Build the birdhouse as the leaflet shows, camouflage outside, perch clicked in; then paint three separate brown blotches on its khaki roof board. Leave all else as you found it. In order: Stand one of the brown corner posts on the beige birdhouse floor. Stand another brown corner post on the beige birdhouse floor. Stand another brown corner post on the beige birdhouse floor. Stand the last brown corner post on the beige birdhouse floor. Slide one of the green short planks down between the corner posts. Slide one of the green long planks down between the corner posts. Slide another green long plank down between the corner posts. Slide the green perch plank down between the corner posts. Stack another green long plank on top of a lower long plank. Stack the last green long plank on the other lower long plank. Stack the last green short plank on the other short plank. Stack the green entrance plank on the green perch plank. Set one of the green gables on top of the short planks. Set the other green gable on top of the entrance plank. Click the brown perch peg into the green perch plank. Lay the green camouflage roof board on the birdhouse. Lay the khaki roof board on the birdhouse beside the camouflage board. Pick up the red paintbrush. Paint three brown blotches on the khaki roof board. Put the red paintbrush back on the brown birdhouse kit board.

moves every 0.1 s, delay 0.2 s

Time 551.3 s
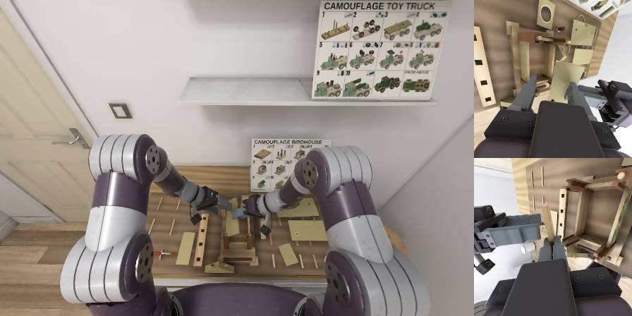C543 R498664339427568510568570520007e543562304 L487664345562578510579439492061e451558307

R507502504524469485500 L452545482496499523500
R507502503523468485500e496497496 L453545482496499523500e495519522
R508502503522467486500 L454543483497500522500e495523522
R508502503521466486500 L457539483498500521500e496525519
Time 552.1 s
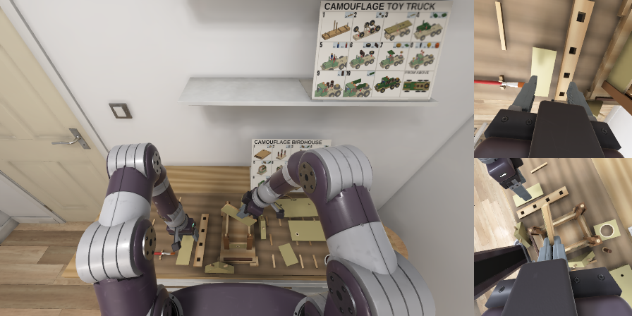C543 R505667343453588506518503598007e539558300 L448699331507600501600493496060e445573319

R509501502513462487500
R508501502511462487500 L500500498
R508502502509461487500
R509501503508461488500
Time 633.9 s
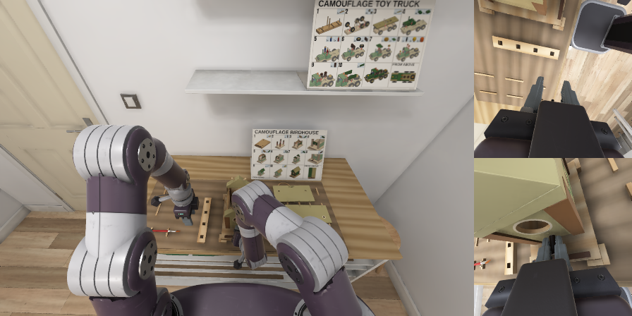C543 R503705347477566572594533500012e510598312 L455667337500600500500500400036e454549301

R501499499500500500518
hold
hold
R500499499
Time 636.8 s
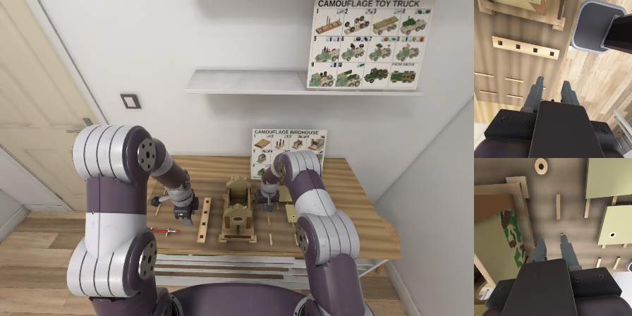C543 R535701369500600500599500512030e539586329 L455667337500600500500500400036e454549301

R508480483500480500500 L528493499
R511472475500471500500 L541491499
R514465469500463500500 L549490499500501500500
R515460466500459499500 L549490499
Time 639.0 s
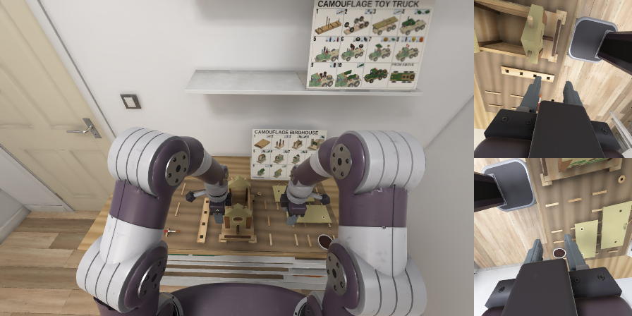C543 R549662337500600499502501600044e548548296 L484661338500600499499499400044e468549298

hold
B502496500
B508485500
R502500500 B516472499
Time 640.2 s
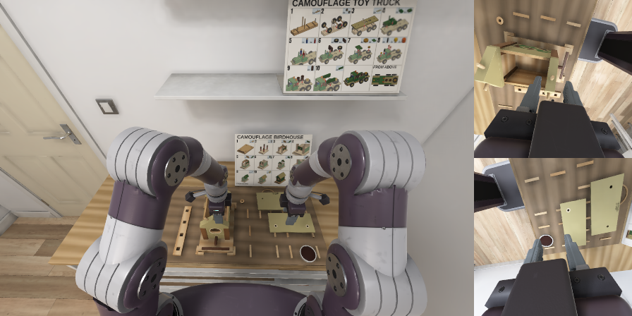C544 R547662336499600499502501600044e545547294 L482661337499600499499499400044e465549295

hold
R503501502
hold
hold
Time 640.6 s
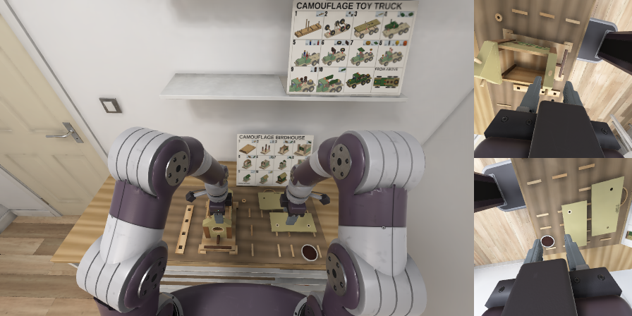C543 R549662337500600499502501600044e548548296 L484661338500600499499499400044e469549298

R499499498 L499500498
R504503501 L504503501
R511508505 L511508504
R522517509 L521516508
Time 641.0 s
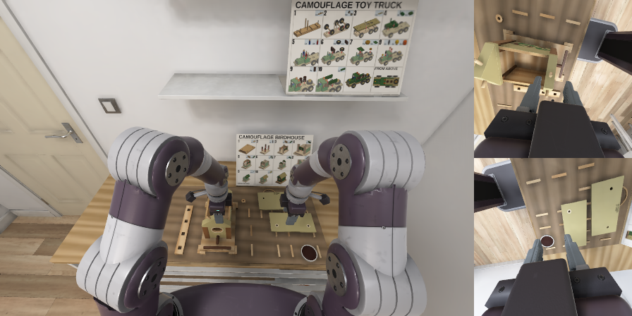C543 R549662337500600499502501600044e548548296 L484661338500600499499499400044e469549298

R531524513 L531524512
R539530516 L539531516
R544534517 L544535517
R546536517 L546536517
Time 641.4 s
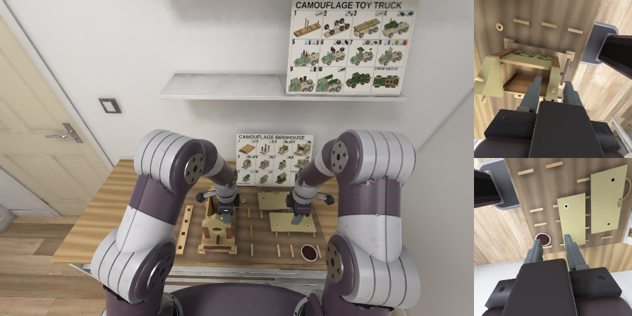C543 R558669341499600499502501600044e553553303 L492668342500600499499499400044e475555304

R546536518 L546536518
R546536519 L546536518
R545535519 L545536518
R541532517501499498500 L541533516
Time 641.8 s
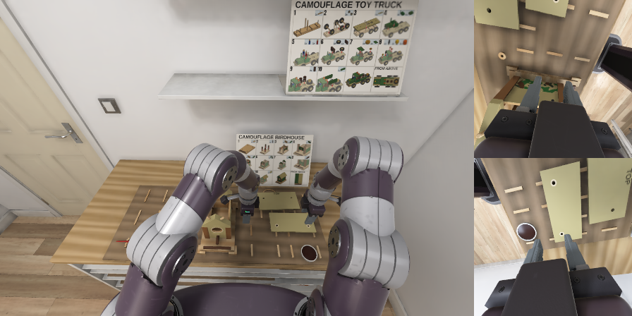C543 R577684348499600499502501600044e565567315 L511684349499600499499499400044e488572313

R536527514 L535528514
R525519510 L525520510
R515511506 L515512506
R506504502 L507505502
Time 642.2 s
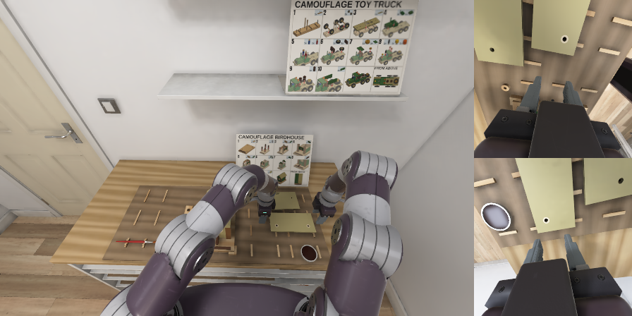C543 R594699356499600498501502600044e577583321 L529698357499600499499499400044e499592318

hold
hold
hold
hold
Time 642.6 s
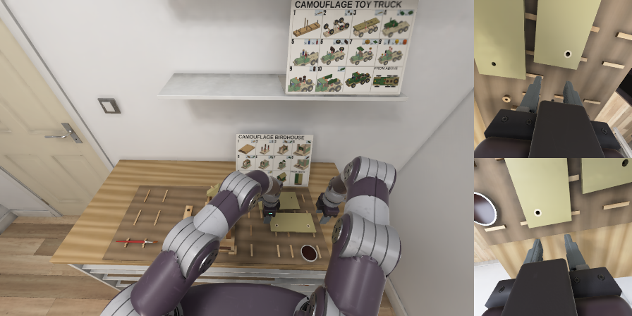C543 R599702357500600499501501600044e579587322 L533702358499600499499499400044e501598318

hold
hold
L498498500
hold
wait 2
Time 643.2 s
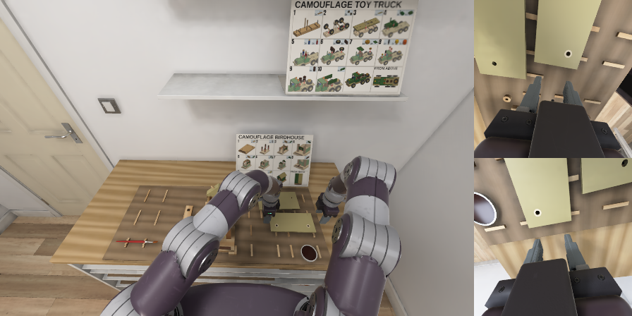C543 R599702358500600499501501600044e579587322 L533702359500600499499499400044e501597319

R499501499 L499502498
R499505498 L500506498
R498511497 L501511498
R498515497 L501515498
R498517498 L501517498
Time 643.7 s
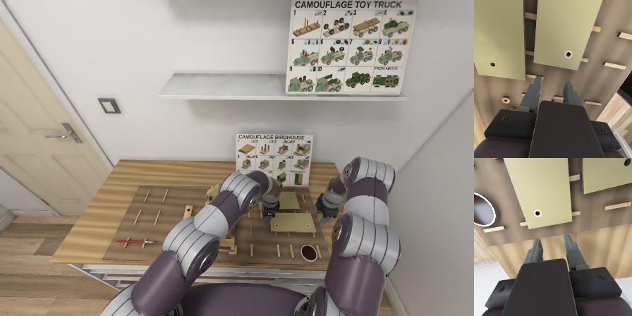C543 R599704357500600499501501600044e579588323 L533704359500600499499499400044e501598319

R498516498 L501517498500499499500
R497513498 L501513499
R497509498 L500509499
R496505499 L502505499
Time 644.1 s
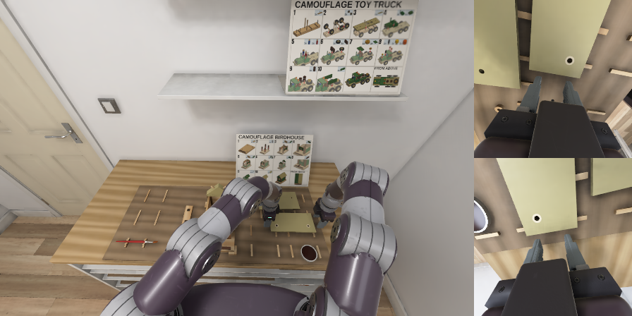C543 R598711357500600499501501600044e580593324 L534711358500600499500499400044e502605319

R495501499 L503502498
R494500499 L504500499
R494498499 L504499499
R495496499 L504496499
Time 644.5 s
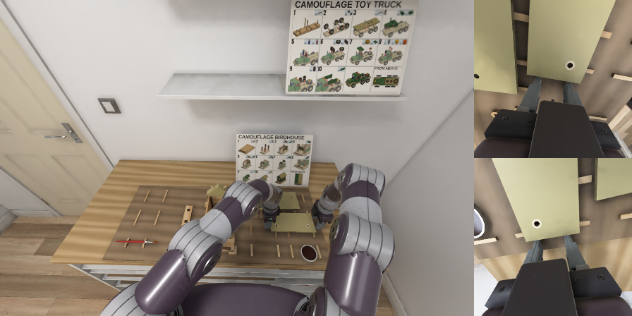C543 R596714356500600499501501600044e579596325 L535714358500600499500499400044e503608319

R494493498 L504491499
R491486498 L502484498
R488480498500499501500 L499478497501499498500
R481474499500497501500 L492471494501497498500
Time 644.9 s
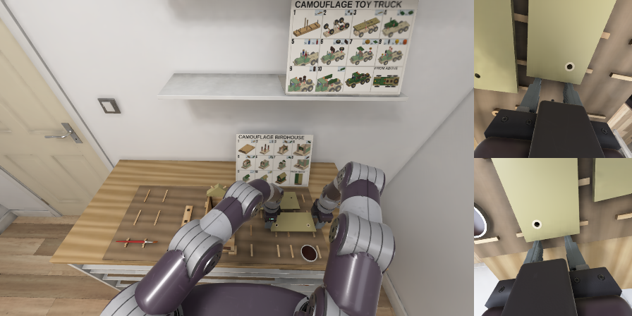C543 R596712357502600499500501600044e578594325 L535712358499600499500499400044e503608319

R473469499500495502500 L485466491500495498500
R467465499499494502500 L479462488500493498500
R462463499499493502500 L475460486500492498500
R460463499499492502500 L473459486500492498500
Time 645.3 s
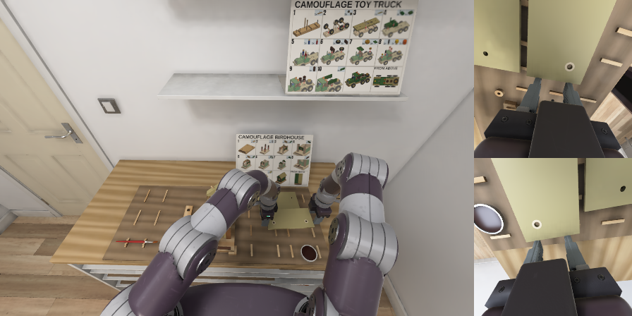C543 R589700357502600500494500600044e574584323 L529701355499600499506499400044e500595318

R460463499499492503500 L474459486500492498500
R461464498499493503500 L475461486500492499500
R462466498500493503500 L476463487500493499500
R464468498500493503500 L478465489500493498500
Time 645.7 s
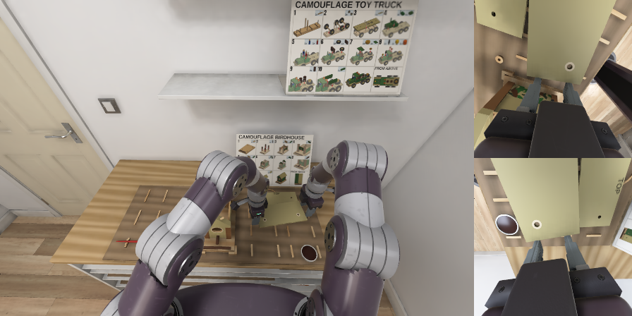C543 R576684358503600500482501598044e564571319 L516685348499600500518500402044e492575313

R465469498499494503500 L480467490500493498500
R466471497499494503500 L481468490500494499500
R467472497499494503500 L482469491500494499500
R470475497499495503500 L485472492500494498500
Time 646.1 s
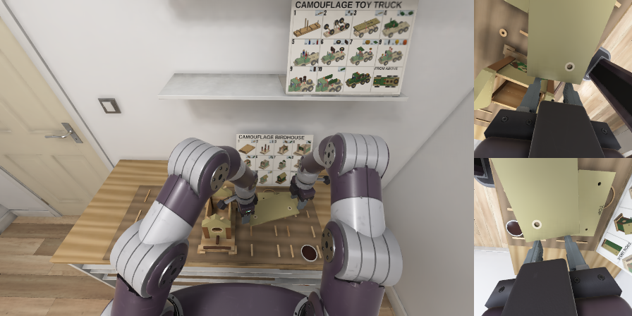C543 R563671359502600500472500596044e555562313 L505671343499600499528500404044e483561306

R474479497499495503500 L488476494500495498500
R480485497 L493482497501496498500
R485491497499498503500 L498488499
R490496496
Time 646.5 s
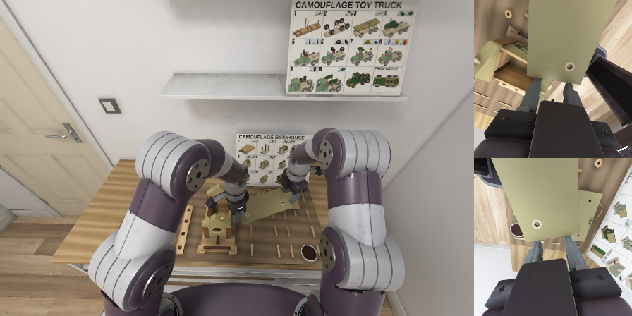C543 R554661359502600500465501594044e550556309 L497661339498600499535500406044e476552299

R493498496 L505496502
hold
hold
hold
B501505500
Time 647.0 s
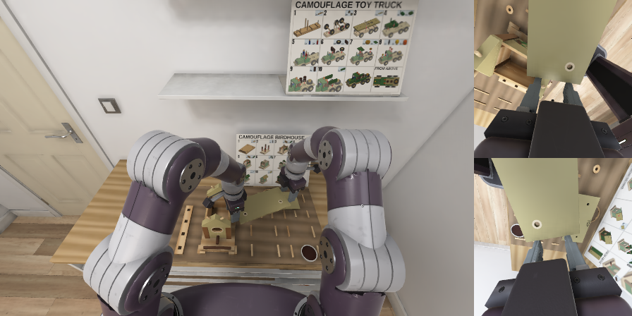C543 R552659359502600500464501593044e549555307 L495659338498600499536500407044e474551297

B501513500
B502522500
B503531500
B503540500
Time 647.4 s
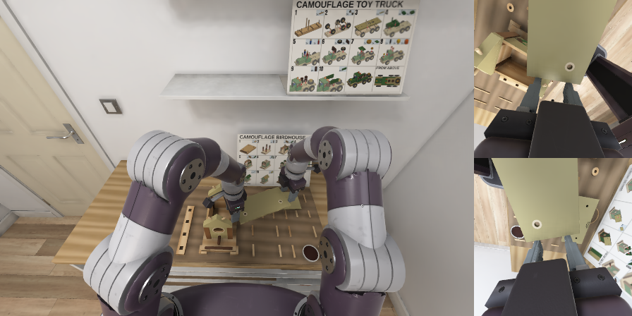C543 R551659359501600500464500593044e548555307 L494659338497600499536500407044e473551297

B504547500
B505554500
B505559500
B505564500
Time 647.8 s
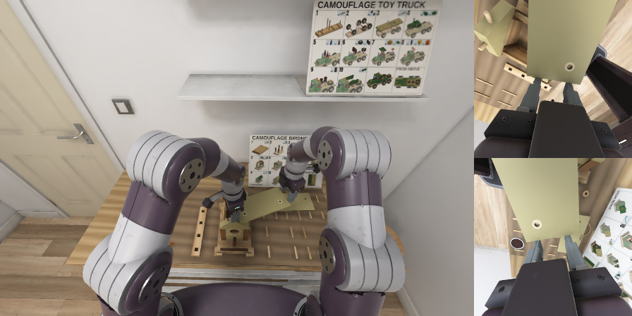C543 R552659359502600500464501593044e551555307 L495659338498600499536500407044e476551297

B506567501
B506569501
B506569500
B506569500
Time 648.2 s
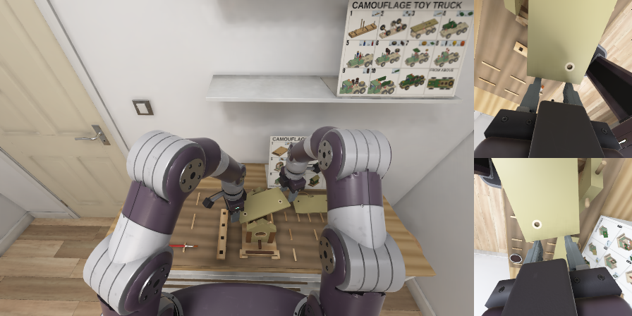C543 R552659359502600500464501593044e552555307 L495659338498600499536500407044e478551297

B506567500
B506564500
B505560500
B505554501
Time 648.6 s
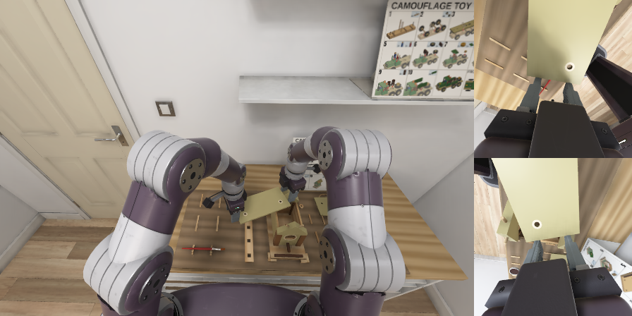C543 R552659359502600500464501593044e552555307 L495659338498600499536500407044e478551296

R496500496 B504547501
B503540500
B503532500
B502523500
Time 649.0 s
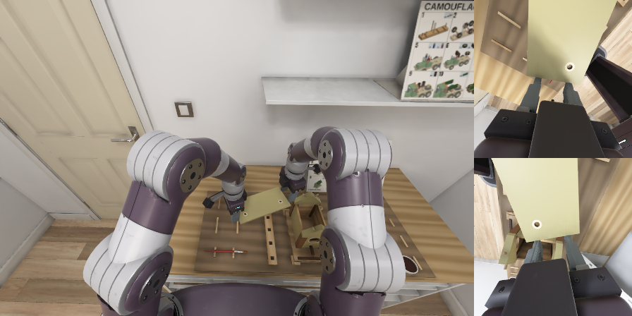C543 R553659359502600500464501593044e552555307 L496659338498600499536500407044e478551296

B501513500
hold
hold
hold
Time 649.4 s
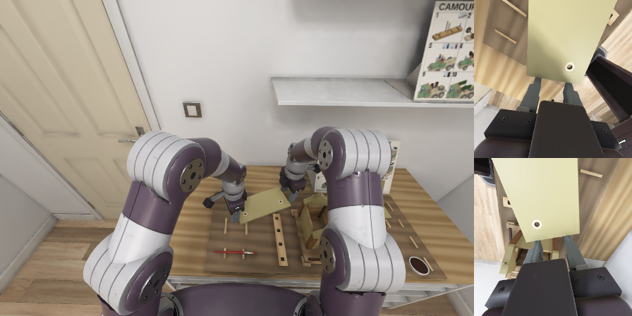C543 R553659359502600500464501593044e550555307 L496659338498600499536500407044e476551297

hold
hold
hold
hold
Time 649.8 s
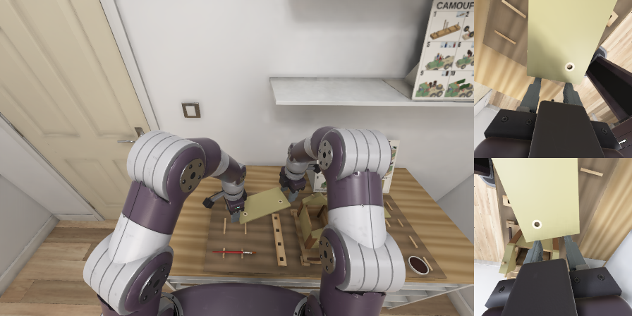C543 R552659359502600500464501593044e548555307 L495659338498600499536500407044e474551297

hold
R492504498500499502500 L505501503501498497500
R489510501499498502500 L502507503501497497500
R483519506499495502500 L499516503501495497500
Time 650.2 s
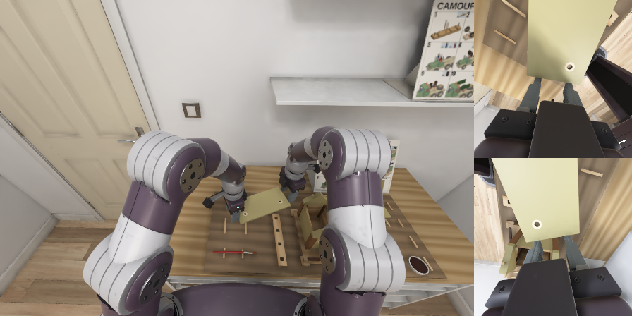C543 R552659359502600500464501593044e549555307 L495659338498600499536500407044e474551297

R478527511499493502500 L496525504502492497500
R474534514499491502500 L494532504502490498500
R471538515499490502500 L493535504502490498500
R470540515500489502500 L493537505502489497500
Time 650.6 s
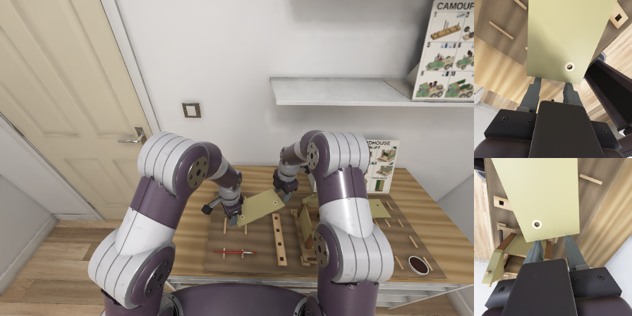C543 R548667364502600500457501590044e546561313 L493667338498600498543499410044e475554301

R469540515500489503500 L493537505502489497500
R469540514499490503500 L493537506503489498500
R469541514499490502500 L494537507503489498500
R469541513500490502500 L494537508503489498500
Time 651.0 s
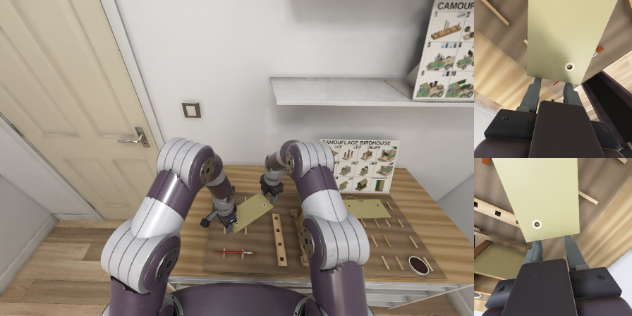C543 R537685373502600500441501581044e540575324 L487686338499600497559498420044e476564311

R469540512500490502500 L494536508503490498500
R472537510500491502500 L496533508503491498500
R476534507499493503500 L498529508503492498500
R482527503499495503500 L500523507503495498500
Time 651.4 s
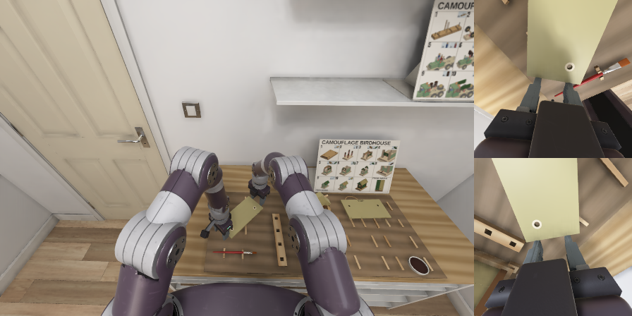C543 R526702381502600500429502570044e533593331 L482703338499600497572499430044e476577319

R489520499 L502516507503498498500
R494513497500500502500 L503509506
R497508497 L503505504503500498500
R499505498 L502502503
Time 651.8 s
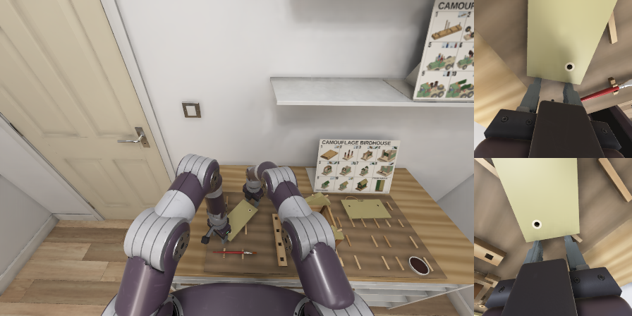C543 R521713384502600500424501565044e530607333 L480713338499600497576499435045e476587324

R500502499 L500501501
R502496501 L499496499
R503490502 L497489497
R505481499500504500500 L496481499500503500500
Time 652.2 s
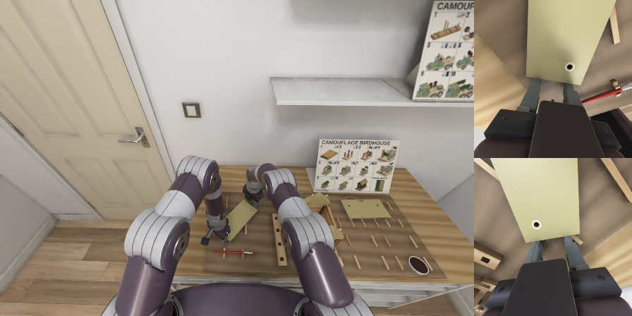C543 R521714385500600500424500565044e530609334 L480714339500600499576499435044e475588325

R506475493500508500520 L494476504500508500520
R508476484500516500500 L492477513500516500500
R509482475499524500500 L490483523500524500500
R509490468499531500500 L491490532500532500500
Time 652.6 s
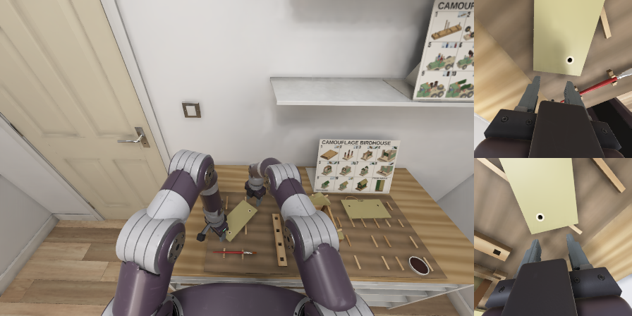C543 R523708384500600500428500569052e532603333 L479707339501600500572499431048e473582322

R507496463499537500500 L493496536500537501500
R501499461499539500500 L498498537501538501500
R496499462499540500500 L504499536501539500500
R490499465499540500500 L510499532501540500500
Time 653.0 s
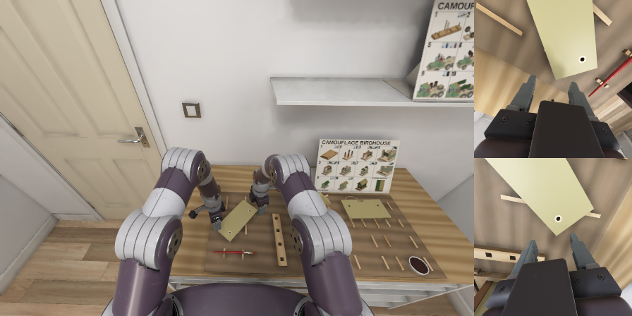C543 R527703370500600500472500596064e533590329 L475702354500600499528499404064e468581325

R486499468499539500500 L515499529501539500500
R482499473499538500500 L518499524501538500500
R481500478499535500500 L519499519501535500500
R484500484499528500500 L516499513501528500500
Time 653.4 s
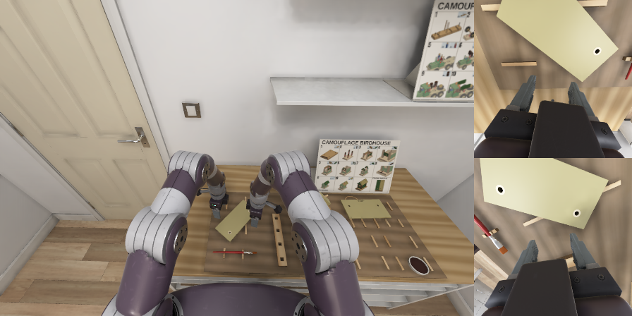C543 R523702357500600500523500597064e530583324 L479702367500600499477499403064e470587329

R488499490500521500500 L513499508501520500500
R492499494500512500500 L508500504501511500500
L503499501501505499500
hold
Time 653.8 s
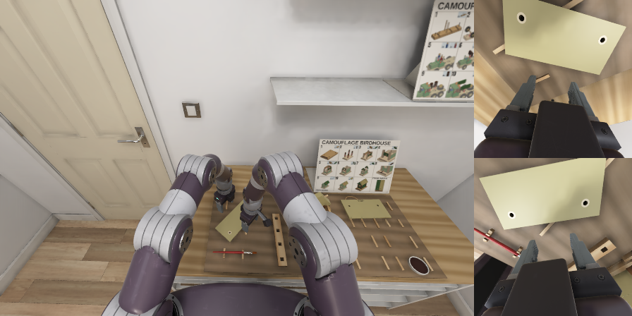C543 R516702350500600500564500577064e525581321 L486702374500600499437499423064e473592330

R500499499500500500500 L500499499
hold
hold
hold
hold
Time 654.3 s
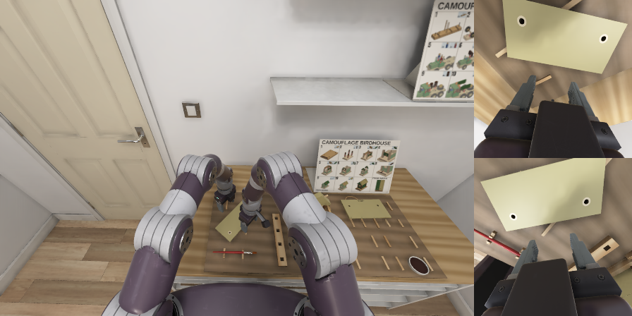C543 R515702350500600500565500576064e524581321 L486702374501600500435500424064e474592330

hold
hold
L501499499
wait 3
R500502500 L500502498
R499505500 L500505497
R499510501 L501510497500500501500
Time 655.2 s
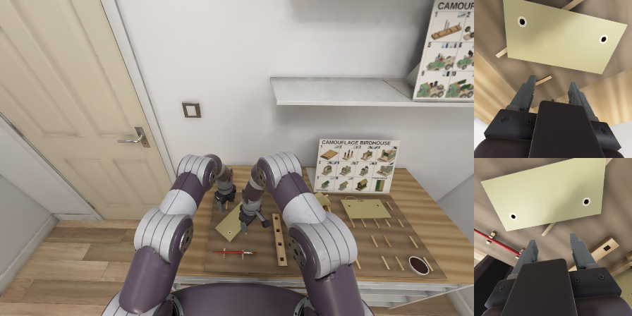C543 R515703350500600500565500576064e524581321 L487702374501600500435500424064e474592330

R498515502 L501515497
R498517502499500500500 L502517496
R499516501 L502516496500500500500
R499513500 L501513497
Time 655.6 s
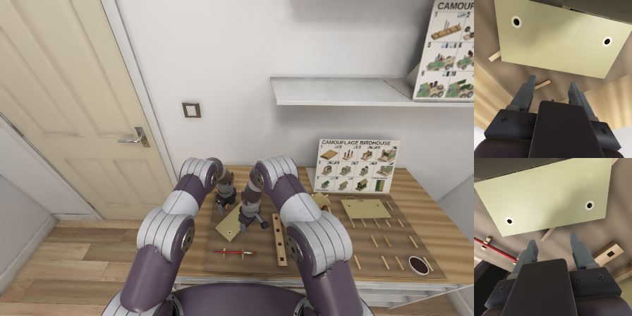C543 R515708351500600499565500576064e523586323 L487708373500600499435499424064e474596331

R499509500 L501509497
R498505501 L503505497
R496502502 L504502496
R496500502 L504500496
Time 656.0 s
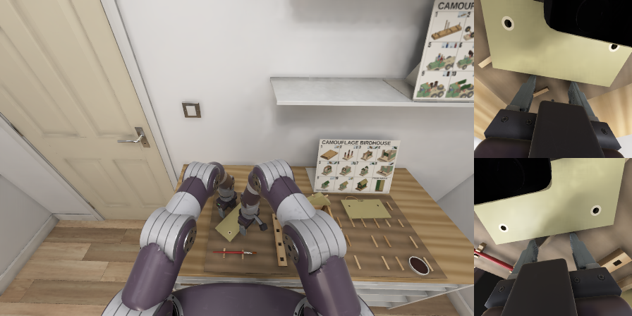C543 R514714351500600498565501576064e522591325 L488713372500600499435499424064e475600331

R496499502 L503499496
R496496504501500501500 L504496495
R496492504 L505493495
R499486504502499501500 L507487494499499499500
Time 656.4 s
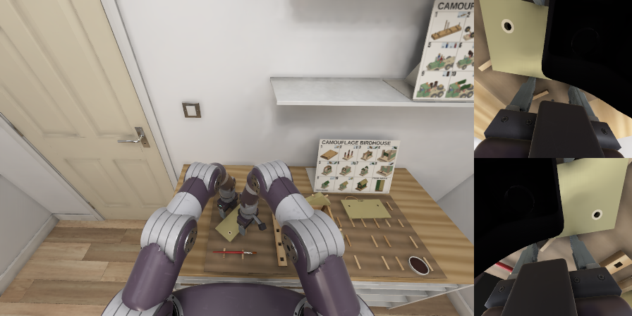C543 R513714351501600497565501576064e522593325 L488714371499600500435499424065e476600331

R504480504502498501500 L511482493499497499500
R513477503502495502500 L519479490499494499500
R523475502502492502500 L528477487498492498500
R533473502501490501500 L536476485498490497500
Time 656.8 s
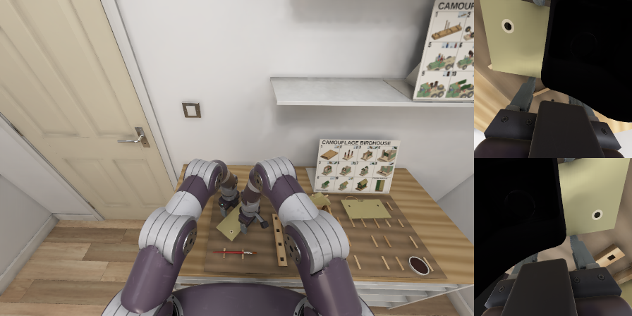C543 R515710351502600497564501576064e523588324 L490709371499600500436499423065e477596329

R538472502500489499500 L542476483497488495500
R540470501499488496500 L544479481495488492500
R540468501498488493500 L545480481494488488500
R539467502496488490500 L546481481493488484500
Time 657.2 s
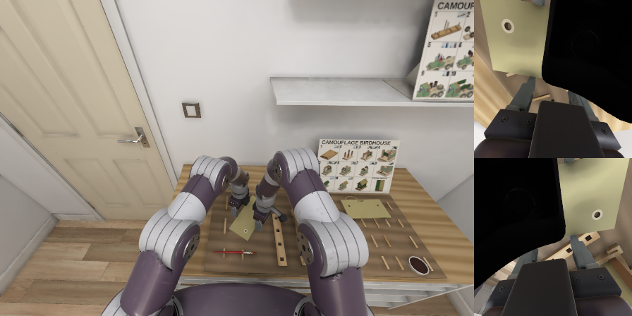C543 R532698350504600496551501586064e533579322 L504698366501600498449499414065e483589325

R538466502496489488500 L547482481492488482500
R537466502496489488500 L547482481492489481500
R535467501497489488500 L547482482493489481500
R532469501498490488500 L546482483494490481500
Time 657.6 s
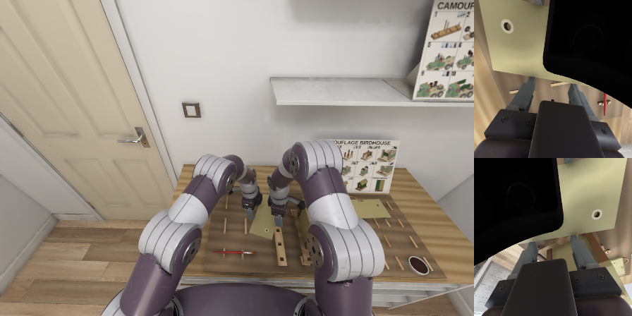C543 R551684348521597490535501594064e540570318 L521692359521597492465500406065e486585322

R530472500499491488500 L545481484496491482500
R528474499499491489500 L544481485496491482500
R527475499500491489500 L543481486497491482500
R526475499500492489500 L543480487498491483500
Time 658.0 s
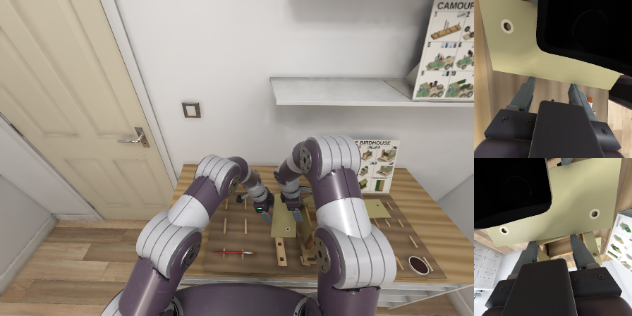C543 R567672348541591490520501598065e543563313 L538686353544589491481500402065e489583319

R525476498500492490500 L542479488498492483500
R522480498501493491500 L537481489499493485500e509499492
R517485497501494493500 L531483492499494487500e508499493
R510490498501496496500 L522486495500496490500e505500495
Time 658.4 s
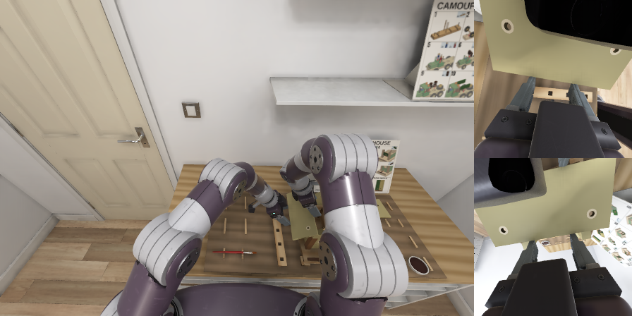C543 R579661347556583495506501600064e546558308 L554681348562578496494499400065e492582315

R503495498501499498500 L514489497500498493500e503501497
R499499498501500499500 Le500500500
hold
hold
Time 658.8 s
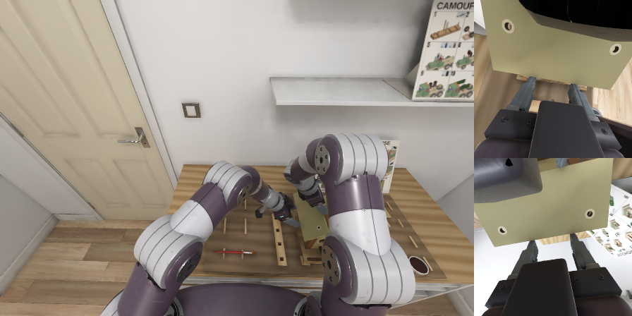C543 R584657347562578499501501600064e547556306 L561678346569573499499499400065e494582312

hold
R497502499 L505493501
R498502499 L506494501500500496500
R499503500501501500500 L508495501
R501504500501501499500 L509496502501500496500
